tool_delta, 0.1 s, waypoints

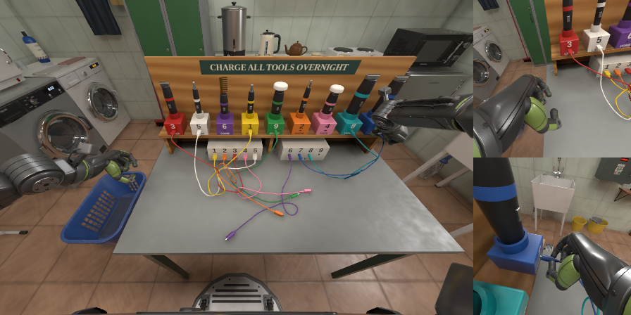R 585 407 518, 11 87 49, 99 -5 -14, 0, tips 16 37 106, 18 58 109, 7 45 63, -10 41 57, -22 42 52. L -332 411 330, 44 88 16, 28 3 -96, 17, tips 17 -24 106, 17 -69 108, 7 -43 74, -10 -40 66, -21 -40 59. Base. Head 0 46. Camera 557, 0 72 70, 100 0 0

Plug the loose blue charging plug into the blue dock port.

R507500501499501502501t506527478i508471474m500500500r500501499l500500500 L500500500500500499501t500501501i500499500m500500500r500500500l500500500 B500500500 E499500
